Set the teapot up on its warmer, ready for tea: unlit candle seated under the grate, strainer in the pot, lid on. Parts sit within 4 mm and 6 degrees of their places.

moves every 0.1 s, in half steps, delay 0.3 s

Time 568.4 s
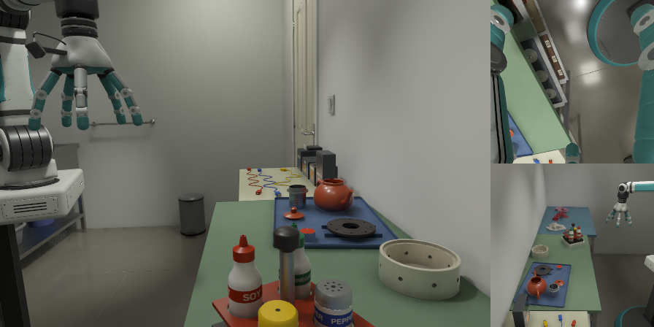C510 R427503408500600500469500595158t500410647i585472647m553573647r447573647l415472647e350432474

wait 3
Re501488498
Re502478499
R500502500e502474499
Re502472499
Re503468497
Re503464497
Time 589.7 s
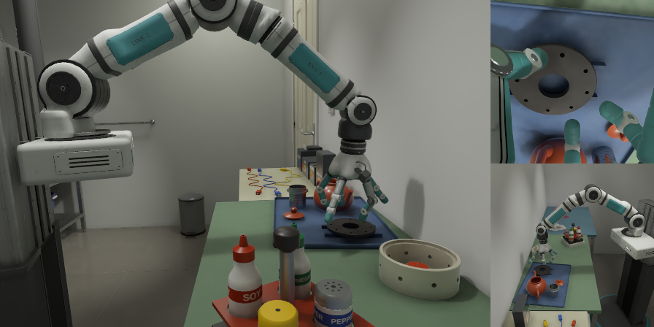C510 R562567455493599509441488580064t500452647i612463630m521529639r479529638l387463629e485443441

R493520533504492501500t500507495m498498498r501498498
R495518519t500502502i497501503m497496498r502497498l502501502
R498510508500498500500t500498501i501500499m500500499r500501500l500500499
R499504502t500501496i501500499r500501500l500500499
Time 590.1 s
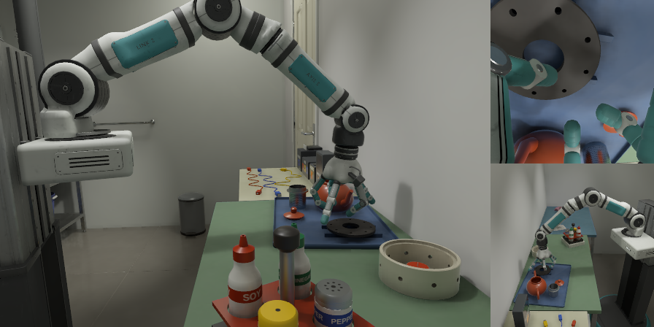C510 R561571466490599511435485575049t500466636i612463630m519526633r481526633l387463629e486447447

Rt500502497i500500499m500499499r501499499l501500500
Rt500500499i503499497m501501500r499500500l499500499
Rt500500499m500501501
Ri504499496r499501501l499500500
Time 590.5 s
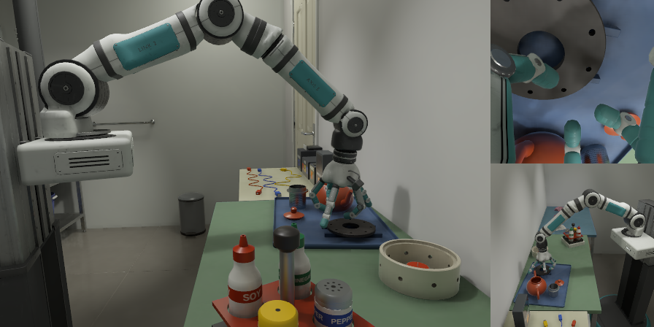C510 R561574468490599511434485574048t500467634i611464631m518525632r482526632l388464630e487449448

hold
R499498496
Ri502499498
Ri502499498
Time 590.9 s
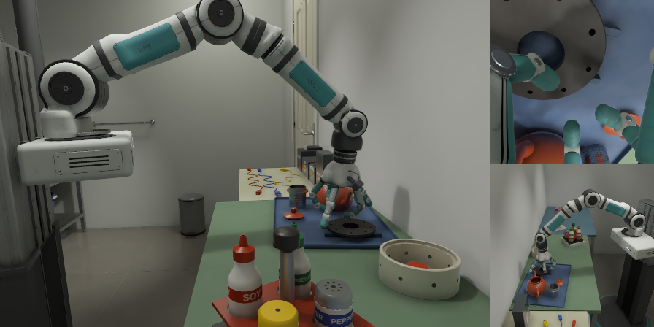C510 R561574468490599511434485574048t500468633i611464631m518526633r481525632l387463629e487449448

Ri503499497
hold
R496500499
R496510499
R498522499
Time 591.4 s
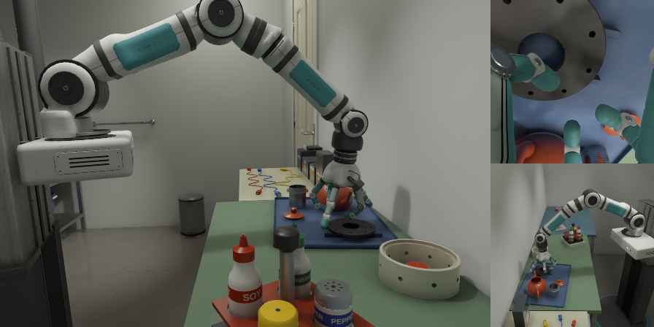C510 R561574468490599511434485574048t500468633i611464631m518526633r481526633l387464630e487449448

R501528498
R501528498
R498522499
R498512499
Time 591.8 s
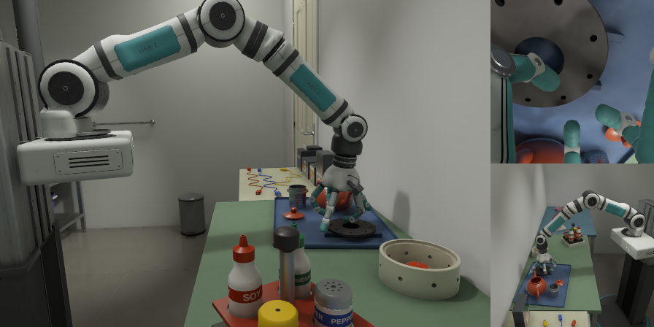C510 R560577468489599511434485574048t500468633i611464631m518526633r481526633l387464630e488451448

hold
hold
hold
Rt500503500i501500498m498497500r502497500
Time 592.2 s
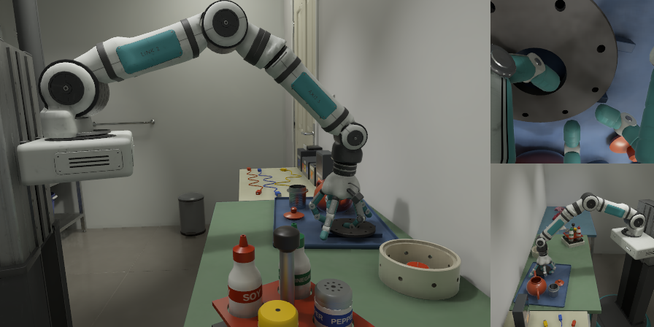C510 R561582468490599511434485574048t500468633i611464631m518526633r481526633l387464630e489455448

R497498497t500506500m498496500r503496500
Rt500509500m497495500r503496500
Rt500497500i503499497m497496500r503496500
Rt500498500m500499500r501500500
Rt500506496i503499497m498497497r502497497l501500501
Ri501500499m498498498r502498498l503501502
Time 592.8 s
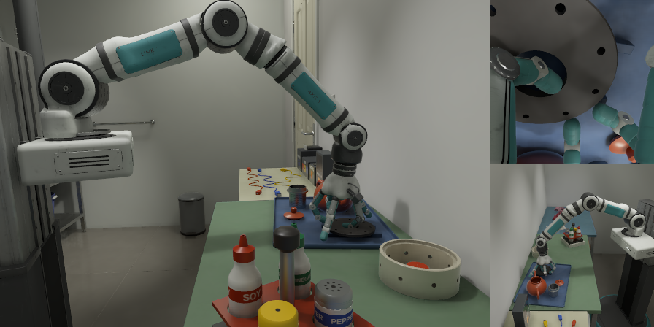C510 R560582468490599511434485574040t500473633i609465633m517523633r483523633l387464630e489454448

Rt500507497i499500500m498498498l503501503
Ri499500501m498497498r502497498l504501503
Rt500506498m498496498r502496498l506502505
Rt500507497i500500499m497495497r503495497l505501504
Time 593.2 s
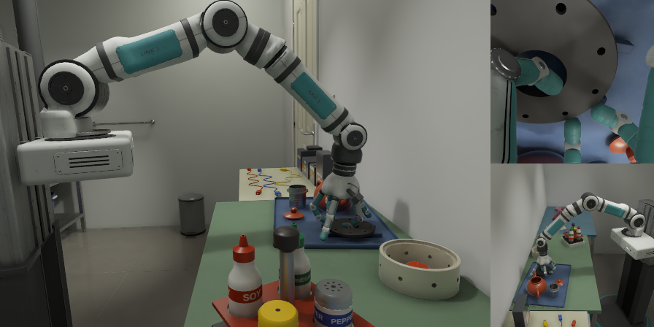C510 R560582468490599511434485574038t500473633i609465633m516522632r484522632l389464631e489454448

Ri499500500l506502504
Rt500507496i498501501m497494497l505501503
Rt500508495i494502504r504494496l505502503
R499490498i494502504m496493496l505502503
